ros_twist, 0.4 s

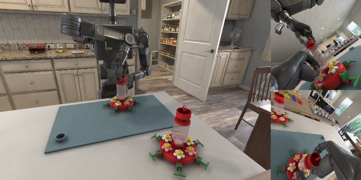R 380 -24 202, 1 1 -100, 75 -66 0, 43, tips 10 17 124, 25 75 125, 7 76 125, -10 43 56, -22 42 51. L 340 5 80, 80 -25 -54, -52 15 -84, 1, tips 16 -40 123, 24 -56 125, 6 -56 125, -10 -40 66, -21 -39 59. Base. Camera 1160 -195 462, -87 29 -39, 31 95 2

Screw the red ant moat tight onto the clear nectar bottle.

right_twist: {linear: {x: 0.004, y: 0.000, z: 0.005}, angular: {x: 0.02, y: -0.01, z: 0.17}}
right_gripper: {position: 0.029}
right_thumb: {thumb_x: 0.003, thumb_y: 0.000, thumb_z: -0.002}
right_index: {index_x: 0.000, index_y: 0.000, index_z: 0.000}
right_middle: {middle_x: 0.000, middle_y: 0.000, middle_z: 0.000}
right_ring: {ring_x: 0.000, ring_y: 0.000, ring_z: 0.000}
right_little: {little_x: 0.000, little_y: 0.000, little_z: 0.000}
left_twist: {linear: {x: 0.001, y: 0.000, z: 0.022}, angular: {x: -0.02, y: -0.03, z: 0.01}}
left_gripper: {position: 0.025}
left_thumb: {thumb_x: 0.002, thumb_y: -0.008, thumb_z: 0.001}
left_index: {index_x: 0.000, index_y: 0.000, index_z: 0.000}
left_middle: {middle_x: 0.000, middle_y: 0.000, middle_z: 0.000}
left_ring: {ring_x: 0.000, ring_y: 0.000, ring_z: 0.000}
left_little: {little_x: 0.000, little_y: 0.000, little_z: 0.000}
cmd_vel: {linear: {x: 0.000, y: 0.000}, angular: {z: 0.000}}
